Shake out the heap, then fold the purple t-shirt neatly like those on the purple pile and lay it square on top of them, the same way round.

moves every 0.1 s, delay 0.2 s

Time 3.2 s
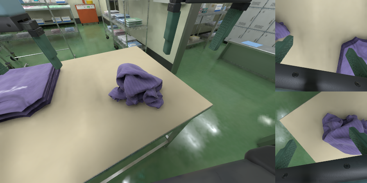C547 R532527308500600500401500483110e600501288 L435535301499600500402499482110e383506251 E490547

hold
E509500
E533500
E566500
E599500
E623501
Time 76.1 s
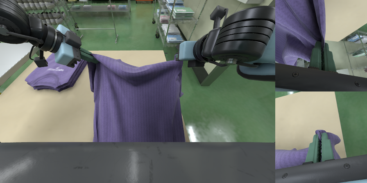C555 R543563337492568573600504507005e621542280 L459563335550576542469470590003e369524265 E500555

R501519524498501500500 L500519525501499502500
R501519524 L500518526501499502500
R500520524499500501500 L499519526501500502500
R500519524499500501500 L499519526501500502500
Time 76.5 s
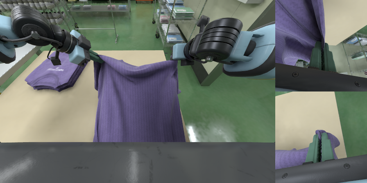C555 R543571348493570571600504506005e618545282 L459572346547577543469469590003e373525272 E500555

R501519524499501500500 L500519525501500502500
R501519524499501500500 L500519525501499502500
R501519525498500500500 L500519525501499502500
R500519525498500500500e490504507 L500519525501500502500
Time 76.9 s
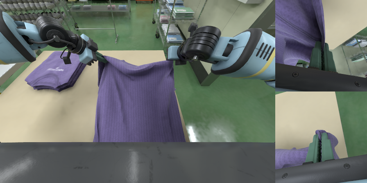C555 R544580358494571570600504505005e615550284 L459580357545579543471467590003e379528279 E500555

R500519524 L500519526500500502500
R500517522499501500500 L500517524500500502500
R501511514 L500510515
L499503505
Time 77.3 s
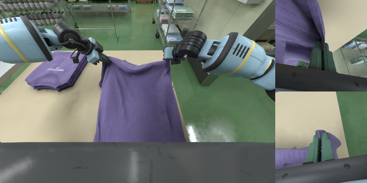C555 R544588369494573568600504504005e611553287 L459589368542580543472467590003e385532285 E500555

hold
hold
hold
hold
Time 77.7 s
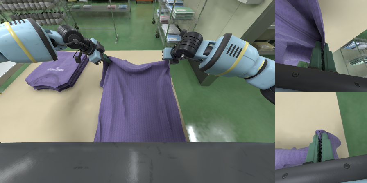C555 R544590371494574567600504504005e609554288 L459590370542580543472466590003e387534287 E500555

L500500500
hold
hold
hold
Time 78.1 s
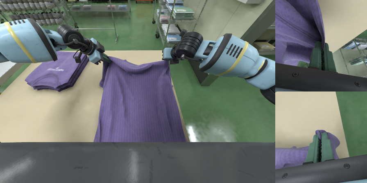C555 R544590371494574567600504504005e609554288 L459591370541580543472466590003e387534287 E500555

hold
hold
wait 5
R501501511 L499501511502500503500e508495505
R502502521 L498502522503500505500
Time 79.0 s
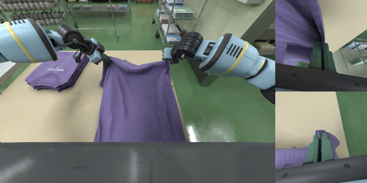C555 R544590371494574567600504504005e609554288 L459591370541580543472466590003e387534287 E500555

R502502526 L498502527504500505500
R502502525500501501500 L497503526504500505500
R501502524 L497502526504500505500
R502502524 L497501526504500506500
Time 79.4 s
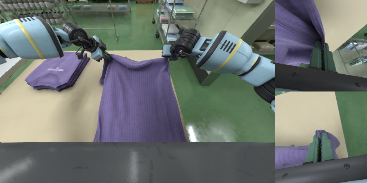C555 R545591380494574567600504504005e605554290 L458591379537581546475461588003e392533291 E500555

R502502525500500500500 L497502526504500506500
R502501525 L497502526504500505500
R502502525500501500500 L497502526504500505500
R502502525 L497502526504500506500
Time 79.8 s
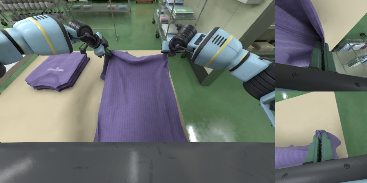C555 R546592391494574567600505503005e599554294 L456592390530581550479454586003e401535295 E500555

R502502524500501500500 L497502526504500506500
R502501523 L498501524504500505500
R501500514 L499501515
R500499505
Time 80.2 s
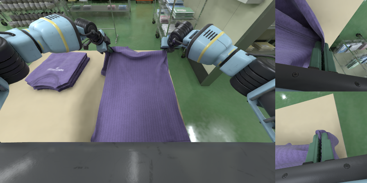C555 R547593401495575566600505502005e590554298 L455593401524581554483448584003e411538300 E500555

hold
hold
hold
hold
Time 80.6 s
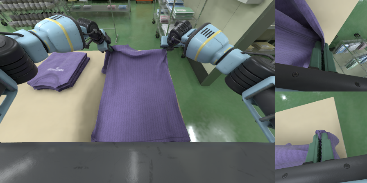C555 R547593404495574567600505502005e586553299 L455593403522580555484447583003e416540301 E500555

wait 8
R505501500499502498500 L504506501500500501500
R510503499499503495500 L508513502501499502500
R512503499499503494500 L511517503
R513503499499503494500 L511516503501499501500
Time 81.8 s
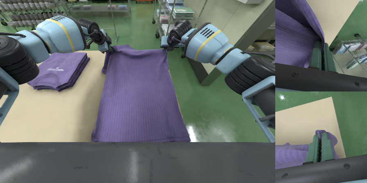C555 R548593404498575566600502500005e586553299 L456595404522580555484447583003e416540301 E500555

R513503499499504494500 L511516502501499501500
R512503499499504494500 L510517502501499502500
R512503498499503494500 L510516502
R512503498499503493500 L511516502500499501500
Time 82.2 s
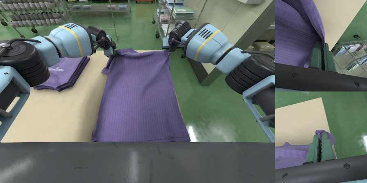C555 R554594403508576565600493495005e586553299 L461602404519580557484445582003e421544303 E500555

R513503499499503493500 L511516502500499502500
R512502499499504494500 L511516503
R512503499500504494500 L510517502501499502500
R511503499500503494500 L510515502
